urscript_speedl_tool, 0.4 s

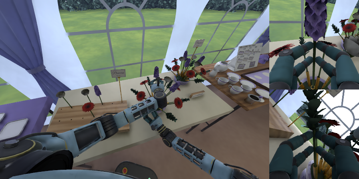R 80 558 330, -60 -20 77, 60 -75 28, 2, tips 19 -9 131, 19 9 131, -19 10 130, -19 -8 131. L 162 454 508, 9 28 96, 99 -13 -6, 3, tips 19 10 131, 19 -9 131, -19 -9 131, -19 10 131. Base. Camera 683, 0 72 69, 100 0 0

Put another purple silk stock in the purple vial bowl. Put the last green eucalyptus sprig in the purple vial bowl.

speedl(in_tool([-0.056, 0.002, 0.000, 0.00, 0.00, 0.00]), a=5) # right
rq_move(254) # right
set_thumb([0.000, 0.000, 0.000]) # right
set_index([0.000, 0.000, 0.000]) # right
set_middle([0.000, 0.000, 0.000]) # right
set_ring([0.000, 0.000, 0.000]) # right
speedl(in_tool([-0.057, -0.003, 0.001, 0.00, 0.00, 0.00]), a=5) # left
rq_move(255) # left
set_thumb([0.000, 0.000, 0.000]) # left
set_index([0.000, 0.000, 0.000]) # left
set_middle([0.000, 0.002, -0.004]) # left
set_ring([0.000, 0.002, 0.001]) # left
set_base([0.000, 0.000, 0.000])
